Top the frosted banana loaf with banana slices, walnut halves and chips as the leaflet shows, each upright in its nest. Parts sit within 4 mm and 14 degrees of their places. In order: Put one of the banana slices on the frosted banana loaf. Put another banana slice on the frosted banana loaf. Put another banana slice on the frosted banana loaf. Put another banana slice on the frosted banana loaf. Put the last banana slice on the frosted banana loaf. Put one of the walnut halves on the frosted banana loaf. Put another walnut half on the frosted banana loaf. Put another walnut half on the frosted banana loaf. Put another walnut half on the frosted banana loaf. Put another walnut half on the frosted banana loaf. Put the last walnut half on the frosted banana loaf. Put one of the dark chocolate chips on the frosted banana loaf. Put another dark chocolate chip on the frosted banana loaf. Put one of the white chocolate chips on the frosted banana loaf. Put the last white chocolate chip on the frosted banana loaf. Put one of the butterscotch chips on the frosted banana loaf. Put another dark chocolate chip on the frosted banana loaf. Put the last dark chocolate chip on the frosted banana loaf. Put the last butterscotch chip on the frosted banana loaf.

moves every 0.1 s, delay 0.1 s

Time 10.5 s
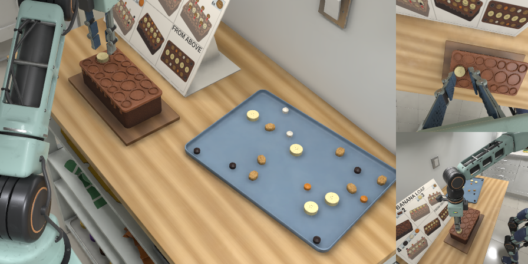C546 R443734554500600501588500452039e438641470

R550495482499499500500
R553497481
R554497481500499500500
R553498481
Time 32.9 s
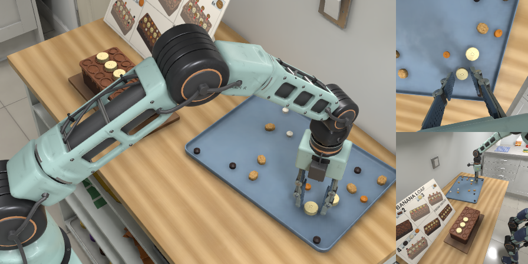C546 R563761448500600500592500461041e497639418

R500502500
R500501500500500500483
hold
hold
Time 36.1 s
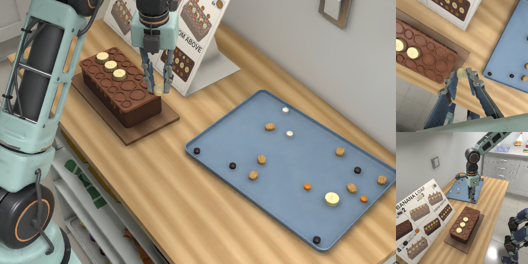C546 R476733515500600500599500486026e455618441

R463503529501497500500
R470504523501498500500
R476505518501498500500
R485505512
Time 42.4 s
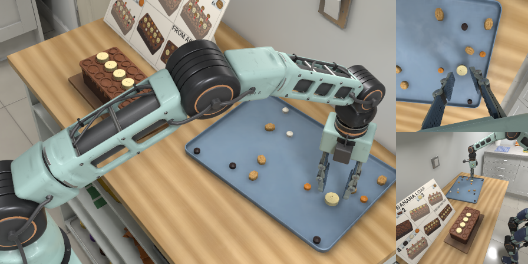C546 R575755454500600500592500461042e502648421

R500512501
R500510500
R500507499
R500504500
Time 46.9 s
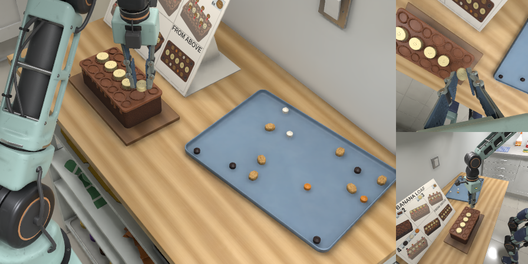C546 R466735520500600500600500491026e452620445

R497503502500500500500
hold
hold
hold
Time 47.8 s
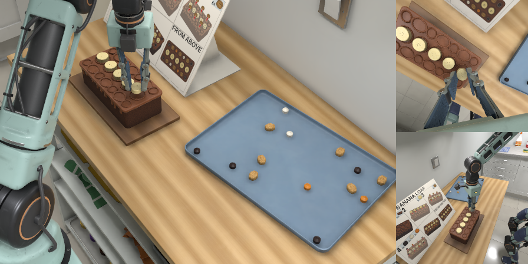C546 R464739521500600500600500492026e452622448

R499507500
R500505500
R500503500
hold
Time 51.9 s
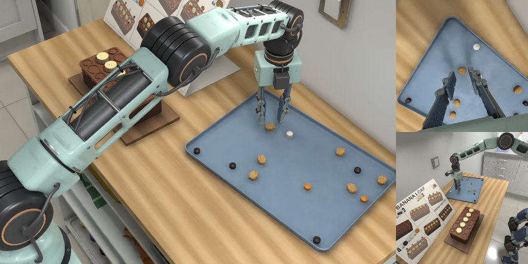C546 R546757510500600500599500513035e491657448

R500512500
R500508499
R500505500
hold
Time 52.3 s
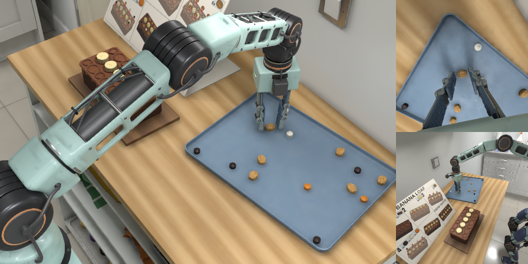C546 R546761510500600500599500512035e491659449

R501501500
R500500500500500500487
R500501500
hold
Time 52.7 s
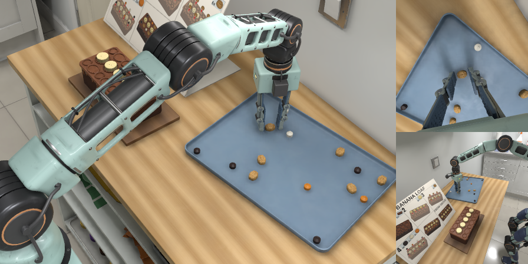C546 R546762510500600500599500512030e492660449

hold
hold
hold
R500496500
R500491500
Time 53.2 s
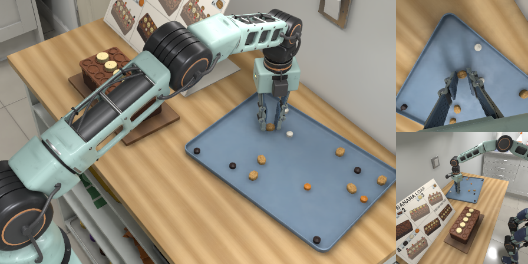C546 R546762510500600500599500512024e492660449

R499483500500501500500
R496476500500502500500
R484473503500505500500
R470475506500508500500
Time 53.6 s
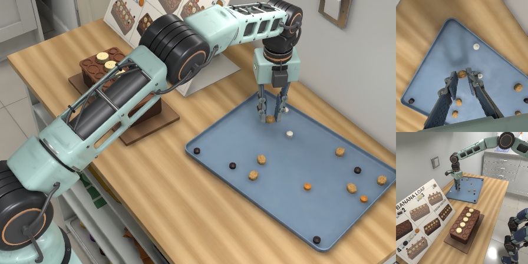C546 R544754510500600500600500509024e490656448

R459476509500511500500
R453477510500513500500
R451479510500515501500
R452481509499515501500
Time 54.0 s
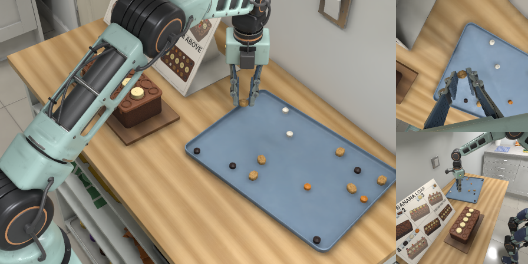C546 R526743515501600501600499492024e481641447

R452480510499515501500
R452481510500515501500
R451483510500516501500
R449485511500517500500
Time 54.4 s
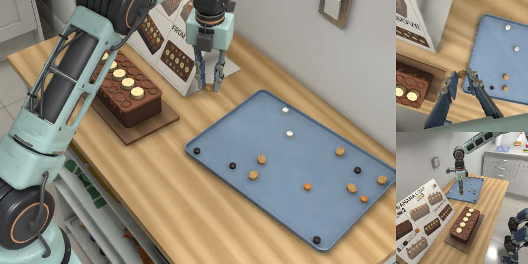C546 R505735519500600500595500468024e469630448

R450491511500516500500
R448497511500516501500
R447500511500516501500
R448502511499516501500
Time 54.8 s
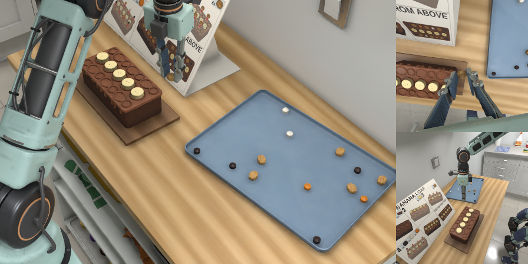C546 R482732524500600500584500446024e456624449

R449503511500515501500
R449504511500514500500
R450503510500514500500
R455504509500512501500
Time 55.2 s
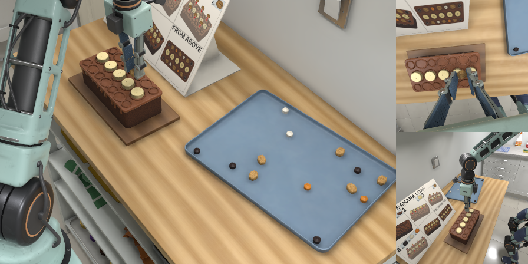C546 R460733529501600500570500429024e445623452

R464506507500509501500
R472507506500507500500
R482507504500504500500
R491506502501502501500
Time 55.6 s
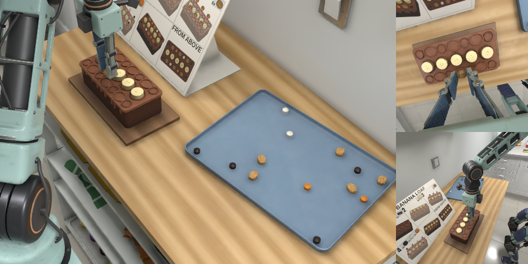C546 R445736532500600500560499420024e437624455

hold
hold
R500500500500500500500
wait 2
R500503500
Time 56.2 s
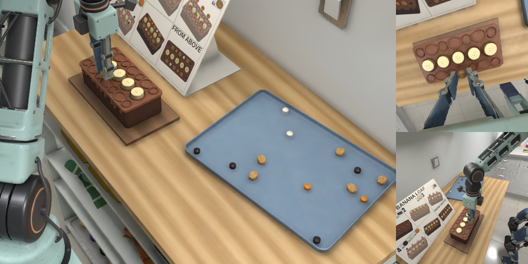C546 R444737532500600500559500419024e437624455

R500507500
R500509500
R500510500500499500500
R500509500
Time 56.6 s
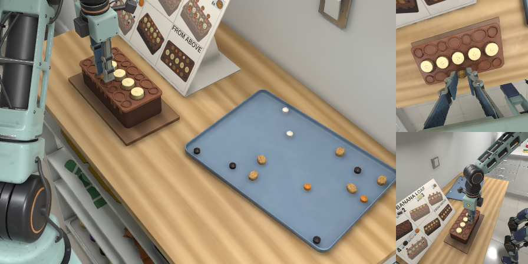C546 R444739532500600500559500419024e437625456

R500507500
R500505500
R500503500
hold
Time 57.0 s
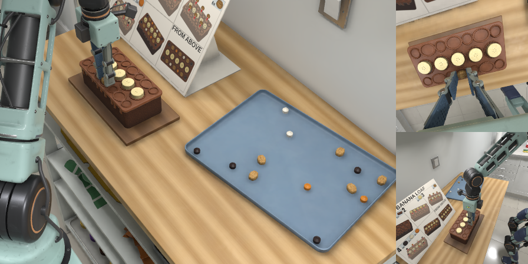C546 R444743532500600500560500420024e437626458

R500501500500500500505
hold
hold
hold
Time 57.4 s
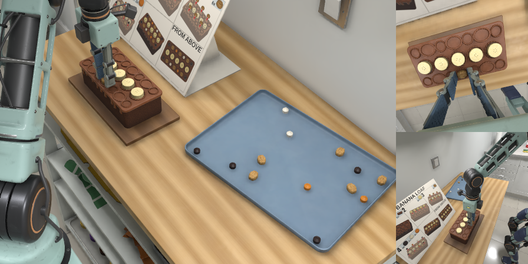C546 R444743533500600500560500420029e437626458

hold
hold
R500497500
R501491500
R502482499
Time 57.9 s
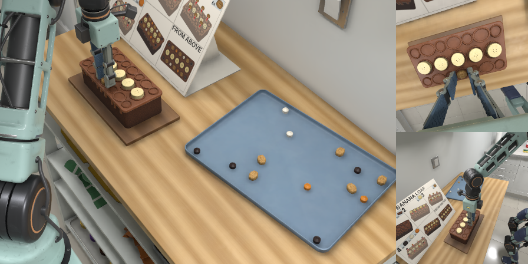C546 R444743532500600500560500420030e437626458

R506477497500501500506
R519481490500504500500
R534488483500506500500
R543494479499507500500
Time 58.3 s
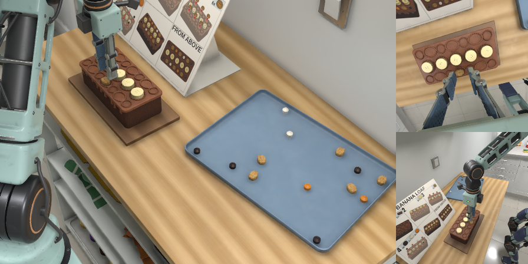C546 R448734530500600500557500418035e438622453

R547496477499508500500
R548497476500508500500
R547497475500509500500
R547499476500510500500
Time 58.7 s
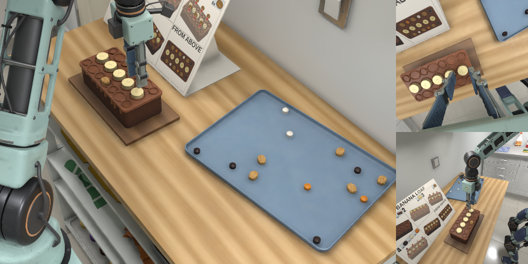C546 R468732520500600500548500412036e445619447

R548501476499510500500
R547505476499509500500
R548510476500510499500
R546513477500510499500
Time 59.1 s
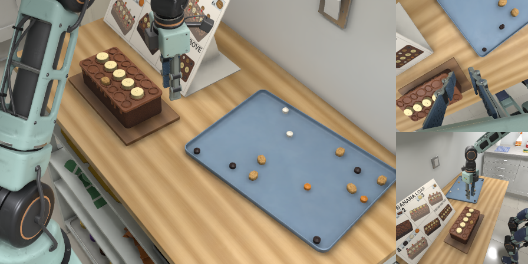C546 R488733509499600500534500406036e452618443

R545514477500509500500
R547515477500509500500
R547515477500510499500
R545515477500509499500
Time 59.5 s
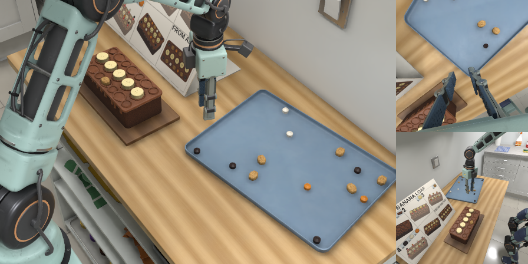C546 R509739499499600500520500402036e461621442

R544515477500509500500
R543516478500508500500
R539515481500507499500
R530515485500506499500
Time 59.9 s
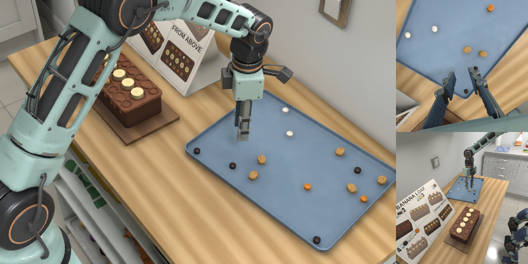C546 R528746489499600500507500400036e472628442

R522515489500504499500
R512513494500502499500
R505509498
R501505499500501500500
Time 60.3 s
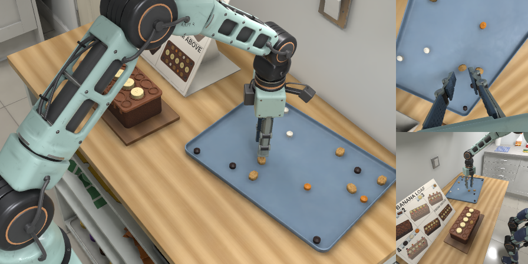C546 R538752484500600500500500400036e478633442

hold
R500500500
hold
hold
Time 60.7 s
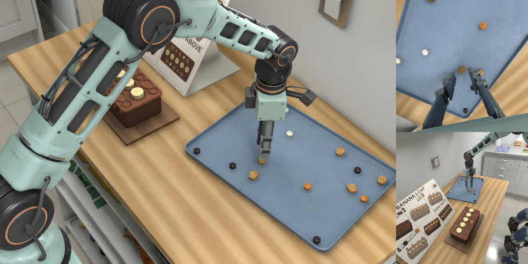C546 R538753483500600500499500400036e479634442

R500504500500497500500
R500508500500493500500
R500512500500489500500
R500513500500487500500
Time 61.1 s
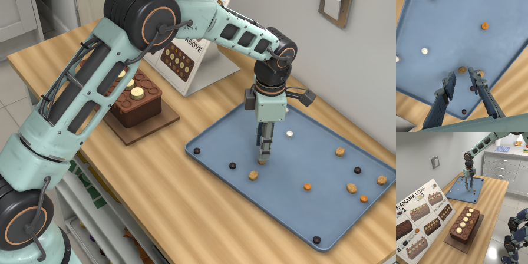C546 R538755483500600500504500400036e479634442

R500513500500490500500
R500511500
R500507500
R500505500
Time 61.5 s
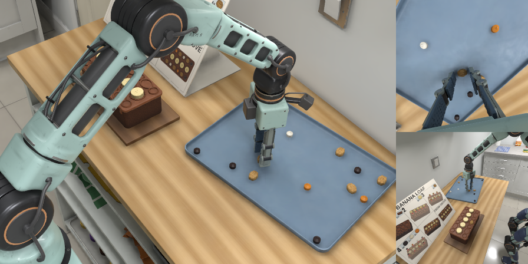C546 R538760483500600500518500402035e482637442

R500503500
R500502500
hold
R500500500500500500486
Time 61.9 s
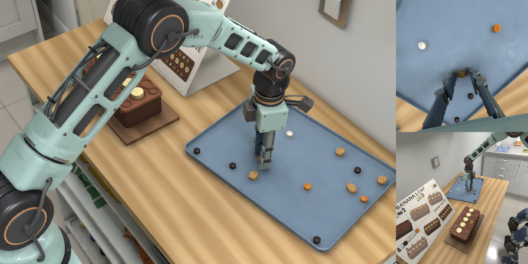C546 R538762484500600500518500402035e482638443

hold
hold
hold
hold
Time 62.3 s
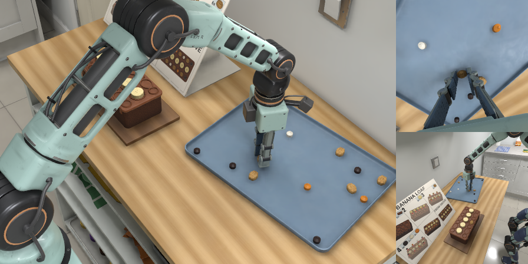C546 R538762483500600500518500402025e482638443

hold
R500496500
R500491500
R499482501500499500500
